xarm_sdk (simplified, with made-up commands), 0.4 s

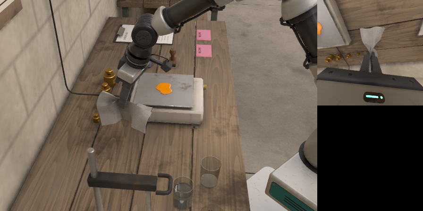R 554 292 1051, 28 15 -95, -47 89 0, 7. Camera -204 774 1716, 61 -51 -60, -64 -77 0
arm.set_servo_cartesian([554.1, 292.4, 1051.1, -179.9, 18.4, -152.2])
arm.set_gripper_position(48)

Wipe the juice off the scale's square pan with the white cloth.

arm.set_servo_cartesian([560.9, 273.8, 1051.1, -179.9, 18.4, -153.3])
arm.set_gripper_position(32)
